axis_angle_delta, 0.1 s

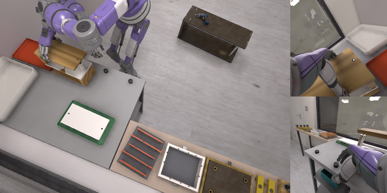R 274 107 861, -18 46 -87, 76 62 17, 48, tips 15 15 124, 21 78 125, 4 79 125, -12 79 121. L 494 -11 980, 3 1 -100, -94 -34 -3, 96, tips 15 23 117, 21 -117 117, 4 -117 118, -13 -118 115. Base. Camera 557 739 1721, -28 -22 -94, -68 73 3

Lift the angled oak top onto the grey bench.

right position: 0.0 0.0 0.0; gripper: 4.8; thumb: 0.0 0.0 0.0; index: 0.0 0.0 0.0; middle: 0.0 0.1 0.0; ring: 0.0 0.0 0.0
left position: 0.1 0.0 0.8; rotation: -0.38 0.93 0.00 0.5; thumb: 0.1 -2.7 0.7; index: -0.1 1.8 0.6; middle: 0.0 1.1 0.2; ring: 0.0 0.4 0.2
base: 0.0 0.0 0.0
